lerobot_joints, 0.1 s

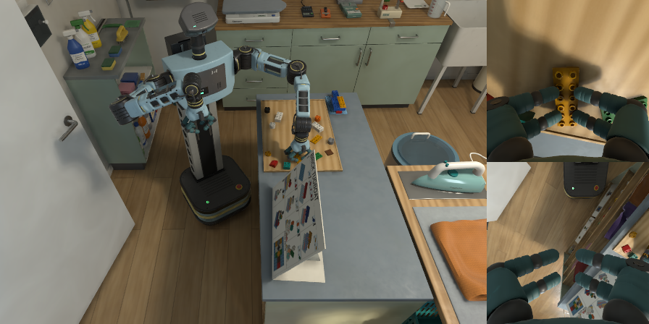R joints 110 47 -79 105 111 -111 -27, 414 -179 1145, 0 0 -100, 0 100 0, 19, tips 19 -18 109, 19 17 109, -19 17 109, -19 -17 109. L joints 88 39 -102 74 -88 77 111, 561 239 868, 0 0 -100, 24 97 0, 17, tips 19 15 110, 19 -18 109, -19 -16 110, -19 14 110. Torso joints 684. Base. Camera 1356 -494 2037, -59 32 -75, 50 86 -3
{"right_j1.pos": 110.5, "right_j2.pos": 47.2, "right_j3.pos": -78.9, "right_j4.pos": 105.1, "right_j5.pos": 111.5, "right_j6.pos": -110.7, "right_j7.pos": -26.7, "right_grip.pos": 17, "right_thumb_x.pos": 18.6, "right_thumb_y.pos": -18.0, "right_thumb_z.pos": 108.7, "right_index_x.pos": 18.6, "right_index_y.pos": 17.0, "right_index_z.pos": 108.9, "right_middle_x.pos": -18.6, "right_middle_y.pos": 17.3, "right_middle_z.pos": 109.2, "right_ring_x.pos": -18.6, "right_ring_y.pos": -17.4, "right_ring_z.pos": 109.2, "left_j1.pos": 87.9, "left_j2.pos": 39.0, "left_j3.pos": -101.9, "left_j4.pos": 74.4, "left_j5.pos": -88.3, "left_j6.pos": 76.6, "left_j7.pos": 111.4, "left_grip.pos": 15, "left_thumb_x.pos": 18.6, "left_thumb_y.pos": 14.7, "left_thumb_z.pos": 109.6, "left_index_x.pos": 18.6, "left_index_y.pos": -18.1, "left_index_z.pos": 109.3, "left_middle_x.pos": -18.6, "left_middle_y.pos": -15.9, "left_middle_z.pos": 109.8, "left_ring_x.pos": -18.6, "left_ring_y.pos": 13.7, "left_ring_z.pos": 109.9, "t1.pos": 683.8, "forward.pos": 0.0, "left.pos": 0.0, "turn_left.pos": 0.0}

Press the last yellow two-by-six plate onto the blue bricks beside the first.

{"right_j1.pos": 110.5, "right_j2.pos": 47.2, "right_j3.pos": -78.9, "right_j4.pos": 105.1, "right_j5.pos": 111.5, "right_j6.pos": -110.7, "right_j7.pos": -26.7, "right_grip.pos": 17, "right_thumb_x.pos": 18.6, "right_thumb_y.pos": -18.1, "right_thumb_z.pos": 108.8, "right_index_x.pos": 18.6, "right_index_y.pos": 17.2, "right_index_z.pos": 109.0, "right_middle_x.pos": -18.6, "right_middle_y.pos": 17.4, "right_middle_z.pos": 109.1, "right_ring_x.pos": -18.6, "right_ring_y.pos": -17.5, "right_ring_z.pos": 109.1, "left_j1.pos": 87.9, "left_j2.pos": 39.0, "left_j3.pos": -101.9, "left_j4.pos": 74.5, "left_j5.pos": -88.3, "left_j6.pos": 76.6, "left_j7.pos": 111.4, "left_grip.pos": 0, "left_thumb_x.pos": 18.6, "left_thumb_y.pos": 9.7, "left_thumb_z.pos": 106.6, "left_index_x.pos": 18.6, "left_index_y.pos": -10.4, "left_index_z.pos": 104.9, "left_middle_x.pos": -18.6, "left_middle_y.pos": -7.6, "left_middle_z.pos": 104.5, "left_ring_x.pos": -18.6, "left_ring_y.pos": 7.1, "left_ring_z.pos": 104.4, "t1.pos": 683.7, "forward.pos": -0.1, "left.pos": 0.1, "turn_left.pos": 0.0}
